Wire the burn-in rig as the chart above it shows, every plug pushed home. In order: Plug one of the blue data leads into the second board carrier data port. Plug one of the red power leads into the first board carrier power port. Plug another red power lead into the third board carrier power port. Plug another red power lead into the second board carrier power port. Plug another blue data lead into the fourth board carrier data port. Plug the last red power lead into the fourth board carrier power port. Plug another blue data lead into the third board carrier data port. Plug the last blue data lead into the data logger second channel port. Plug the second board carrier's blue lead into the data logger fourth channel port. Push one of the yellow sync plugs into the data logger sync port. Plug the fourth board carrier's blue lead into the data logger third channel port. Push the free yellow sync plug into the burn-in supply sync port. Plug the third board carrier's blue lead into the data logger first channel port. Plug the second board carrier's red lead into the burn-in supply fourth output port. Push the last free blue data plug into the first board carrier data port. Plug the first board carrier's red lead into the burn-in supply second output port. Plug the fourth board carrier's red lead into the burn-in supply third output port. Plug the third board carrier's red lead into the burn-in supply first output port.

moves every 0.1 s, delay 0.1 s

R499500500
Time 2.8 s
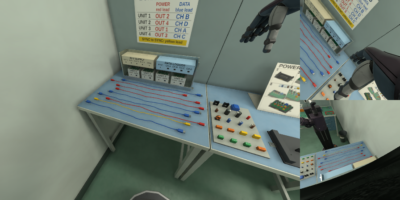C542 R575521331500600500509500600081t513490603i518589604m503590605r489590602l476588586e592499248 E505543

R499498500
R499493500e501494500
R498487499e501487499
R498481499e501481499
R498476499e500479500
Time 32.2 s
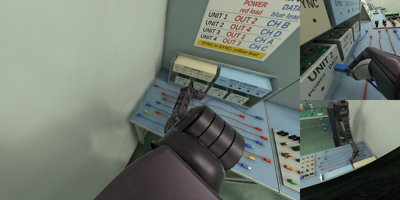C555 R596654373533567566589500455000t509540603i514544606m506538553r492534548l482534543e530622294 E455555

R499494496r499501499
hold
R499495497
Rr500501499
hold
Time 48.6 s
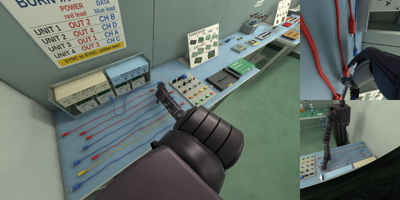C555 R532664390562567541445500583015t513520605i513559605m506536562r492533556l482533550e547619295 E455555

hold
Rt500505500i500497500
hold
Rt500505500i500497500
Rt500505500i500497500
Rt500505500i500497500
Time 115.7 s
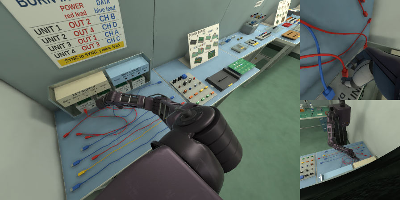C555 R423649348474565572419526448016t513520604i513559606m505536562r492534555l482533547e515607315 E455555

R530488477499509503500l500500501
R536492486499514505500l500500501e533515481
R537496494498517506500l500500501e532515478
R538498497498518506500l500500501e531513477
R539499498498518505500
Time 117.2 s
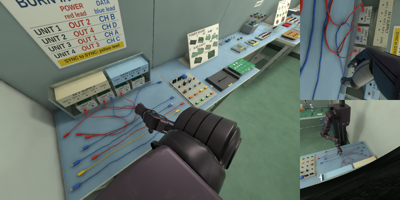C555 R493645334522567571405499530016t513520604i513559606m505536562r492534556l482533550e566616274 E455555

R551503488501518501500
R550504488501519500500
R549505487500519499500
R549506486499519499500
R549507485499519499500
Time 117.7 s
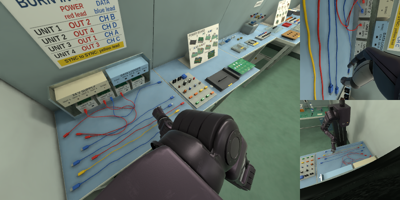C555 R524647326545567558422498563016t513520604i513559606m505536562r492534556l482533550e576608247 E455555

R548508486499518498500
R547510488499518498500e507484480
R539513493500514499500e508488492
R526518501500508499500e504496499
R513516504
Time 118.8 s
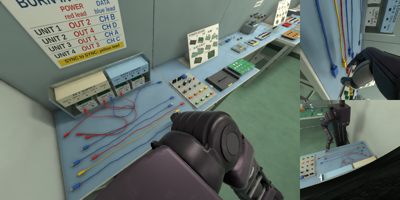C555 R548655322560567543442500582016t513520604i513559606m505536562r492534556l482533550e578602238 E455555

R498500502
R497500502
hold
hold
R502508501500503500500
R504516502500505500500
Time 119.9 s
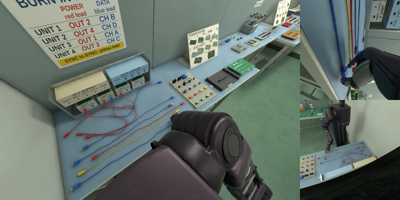C555 R550663323563567540447500585016t513520604i513559606m505536562r492534556l482533550e576605240 E455555

Re501500503
hold
R499500500
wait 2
Rt500501500
R500500500500501499500
hold
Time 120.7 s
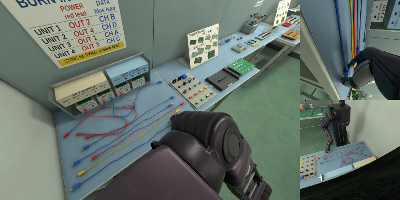C555 R550664323563567540447500585015t513520604i513559606m505536562r492534556l482533550e576605241 E455555

R499500500500500500500
hold
hold
Rt500504500i500494500
hold
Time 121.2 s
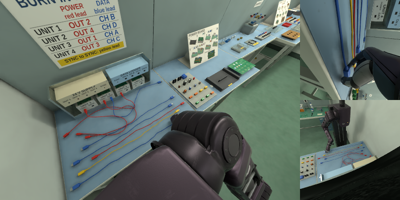C555 R550664323563567539447500585015t513520604i513559606m505536562r492534556l482533550e576605241 E455555

Rt500505500i500494500
Rt500504500i500493500
Rt500504500i500493500
Rt500504500i501493499
Rt500503499
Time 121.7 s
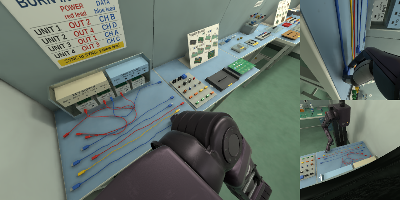C555 R550664323563567539447500585006t513526605i513552606m505536562r492534556l482533550e576605241 E455555

Rt501509497i502490496m500500499r500500498l500500499
Rt501514495i502485494m500500497l500500498
Rt502516495i503485494r500500497
R499497500t501513496i502488496l500500498
R499493500t501508498i501492498m500500497r500500498l500500498
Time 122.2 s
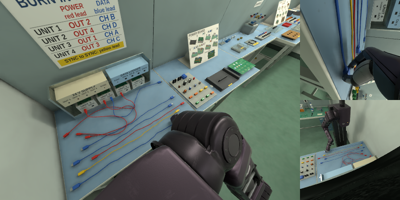C555 R550663323563567539447500585004t513526604i514550606m505537559r492533553l482533548e576605241 E455555

R499485500t501506498i500494498r500500498
R498476500r500500498l500500498
R498465501499500500500m500500497r500500498
R496454504497500501500t501507498r500501498l500501498e519484513
R492457510494499503500t501508498i501493498e520487526
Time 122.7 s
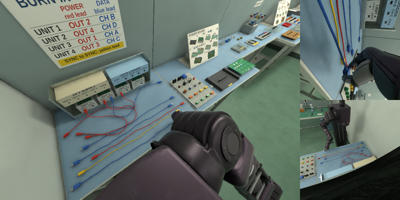C555 R550648324562568538447501585005t513526604i513550606m505537556r492533550l482533545e582600243 E455555

R485473517488499507500t501510497i502491497m500501498e511500535
R480488521484498509500t501511497i502490497r500501499l500501499e502509541
R478496523483497509500t501512497i502488496r500501498
R478500524484496509500t501511497i501490496m500500499l500501499e503498554
R477502525484494508500t501512497i501488496l500500499e503493556
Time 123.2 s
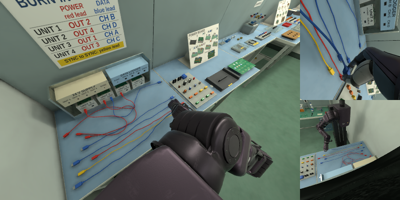C555 R540642333550584520442515580005t513526604i514550606m505538554r492535548l482535544e585600266 E455555

R474502527486490507500t501513496i502487495r499501499e502487558
R472502529488487506500t502515495i503485494e502477560
R473502528491484504500e500472556
R474503526494482503500e495478544
R476503523497482502500e492485535
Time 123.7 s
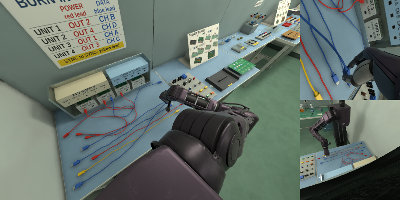C555 R526643348539591514423524559005t513527604i514550605m505538553r491536547l482535543e585590295 E455555

R477502522499481502500e490488529
R478502520501480502500
R480502519502481502500
R482503518503481502500
R483502517505481503500
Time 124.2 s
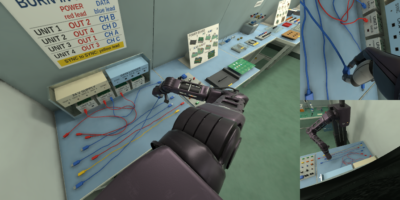C555 R516645360529592527407521529004t513527604i515550605m505538553r491536547l482535543e579585308 E455555

R484502515506482504500
R485502514506482505500
R486502513507482505500
R487502513508483505500
R489502511507483505500
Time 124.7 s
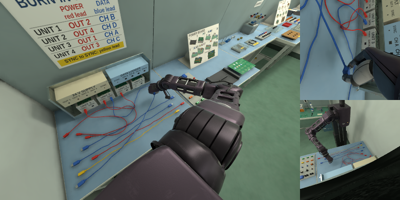C555 R507646368510589545401512498004t513527604i515550605m505538553r491536547l482535543e576583313 E455555

R490502510508483505500t503513496i501487495e495504503
R490502510509484506500t502511496i500489496e494510500
R489503509509484507500t502507498i500493498e493513498
R490503510509484506500t501506498i501494498e489518497
R490503511509483506500i501494498m500500501r500500501l501500501
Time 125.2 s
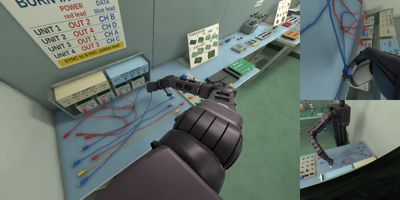C555 R502647374487582556404504473005t514526604i513550606m505538553r491536547l482535543e573585314 E455555

R488503513509483506500t500506498
R486504515509483506500
R485506519508486505500
R483507522506491504500
R484507521503495502500
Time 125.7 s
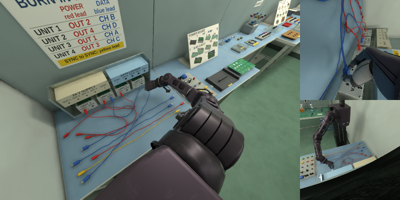C555 R494650384462570560415500447005t515526604i513551605m505538554r491536548l482535544e557599315 E455555

R488506515t499506499i501493498m500500501
R493503508
R498500503
hold
hold
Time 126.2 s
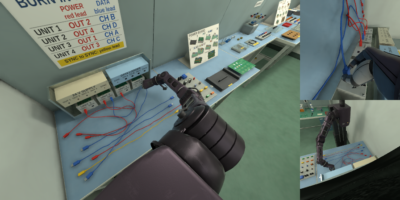C555 R490652389461569560416500445005t514526604i513551605m505538555r491536548l482535544e549600318 E455555

hold
hold
hold
R500499498
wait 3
R498500500500497499500
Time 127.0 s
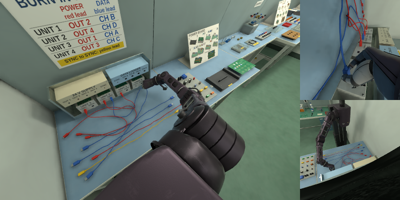C555 R491652389461569560416500446005t514526604i513551605m505538555r491536548l482535544e550600318 E455555

R496499501500495497500
R495498502500495497500
R496498501500497498500
R498499500
Rt499507498
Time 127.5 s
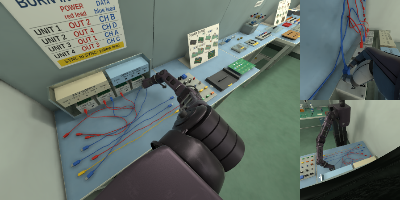C555 R489652390459571558420502441005t514526604i513551605m505538555r491536548l482535544e546599321 E455555

hold
hold
hold
hold
R499500499499501502500
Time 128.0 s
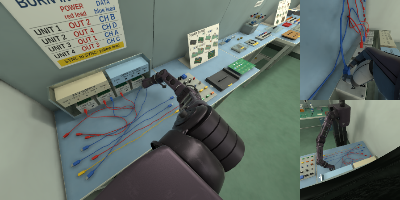C555 R489651390459571558420503440005t513526604i513551606m505538555r491536548l482535544e546599321 E455555

R498500500498501503500
R498499501498501502500
R498499502
R497499502500501500500
R497499502501502501500
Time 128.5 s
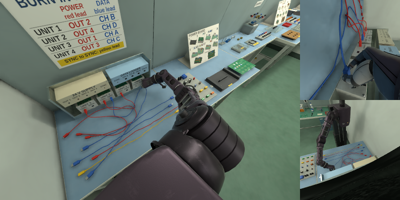C555 R488652391458571556419499442005t513526604i513551606m505538555r491536548l482535544e544599322 E455555

R497500502503503502500
R497500502505503503500i501492498
R498499502t499508497i501490497m500500499
Rt499510497i502489496r500500499l500500499
Rt499511497i502487496
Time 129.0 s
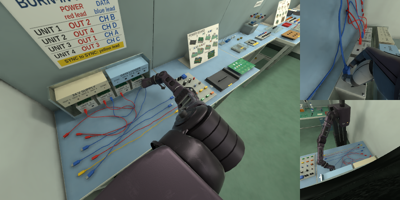C555 R487652392458567561417499445005t514527604i513551606m505538555r491536548l482535544e544600321 E455555

Rt499513496i502486495m500500499
Rt499514496i502485495
R499499502t499517494i503482493
R499499504t501526489i505474487
R498499505t502527488i506472486
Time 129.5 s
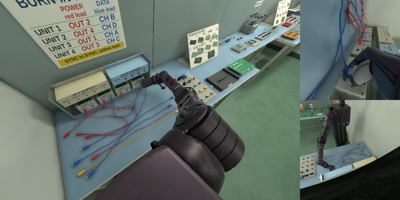C555 R487652392458567561417499445004t514527604i513550606m505538553r491536547l482535543e544600321 E455555

R497499507t502527487i506471485
R496499509
R495499509
R495498510501501500500
R494499512
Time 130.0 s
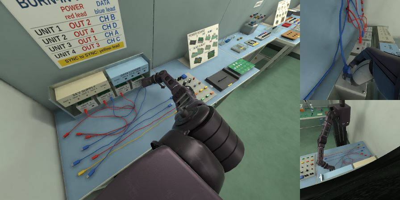C555 R487652395458568561417498444003t515529603i514551606m505538553r491536547l482535543e540599324 E455555

R493500513
R494500512t500524489
R496500510
R498499506
R499499502
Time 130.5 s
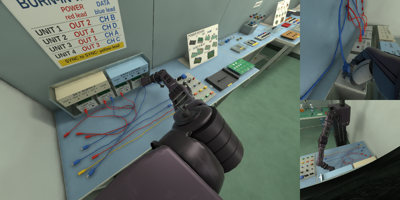C555 R486652397458568561417499444002t517530603i513552606m505538553r491536547l482535543e536598326 E455555

R499500499
R499500496
R499499496
Rt501525488
Rt500519492i504477490m500500499r500501499
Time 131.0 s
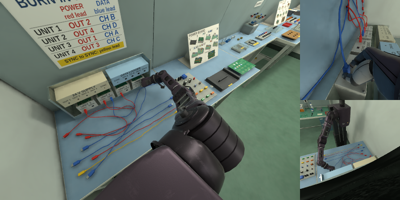C555 R487652394459567562416499445003t515529603i513551606m505538553r491536547l482535543e542600321 E455555

Rt500511497i503485495
hold
hold
R499500498
hold
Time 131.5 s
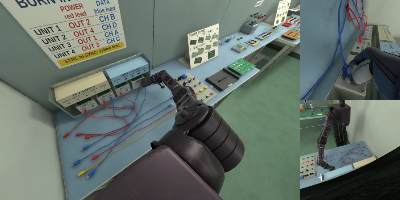C555 R486652394459567562416499445004t516527604i514551606m505538552r492536547l482535543e542600321 E455555

Rt500514495i501486495
Rt501517494i502483494
Rt501519492i503480492
Rt502522491i504478490
Rt501511496i502488496
Rt500499500i501500500
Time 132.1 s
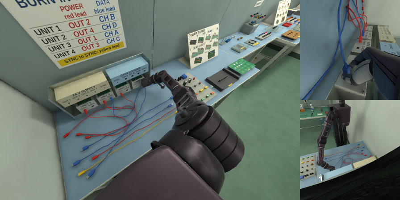C555 R486652394459567562416499445004t516528604i513551606m505537552r492536547l482535543e542600321 E455555

Rt500497500i500502500
Rt500496500i500504500
Rt499494500i499507499m500500502r500500501l500500501
Rt498494500i499506499m500499503r500497503l501498502
Rt498498500i500503499m500498506r500499504l500498504
Rm500499506r500498506l500499503
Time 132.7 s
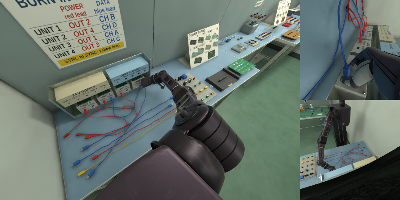C555 R486652393458567562417499445014t514520604i513558605m505536555r492534549l482533545e542600321 E455555

R504500493t499501500i500499500m500500506l500500502
R511502482501500499500m500501504r500499504l500501503
R513503480m500501503
R507501488r500500502l500500501
Rl500500501
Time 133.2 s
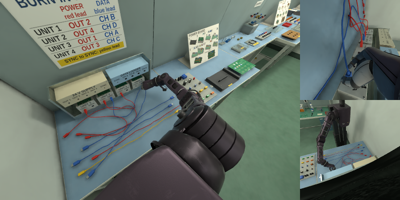C555 R490653388459567562416500445013t513521604i513558605m505537561r492534555l482534549e549602317 E455555

Rm500500501l501499501
hold
R500499499
hold
R501499499
